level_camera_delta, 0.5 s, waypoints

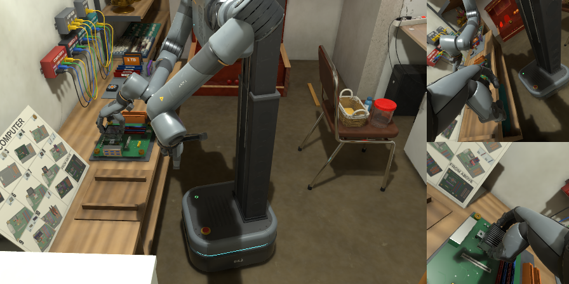R -391 792 1137, -2 100 0, -100 -2 3, 49, tips 16 14 123, 27 80 125, 6 80 124, -14 43 56. L -121 715 862, 0 100 0, 22 0 -98, 16, tips 17 -24 108, 26 -69 109, 6 -44 75, -13 -40 66. Base. Camera 872, 0 60 80, 100 0 0

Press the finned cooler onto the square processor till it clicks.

R499507499499501499485t506546483i498474494m500476492r500500500 L500500500500500500501t500500500i500500500m500500500r500500500
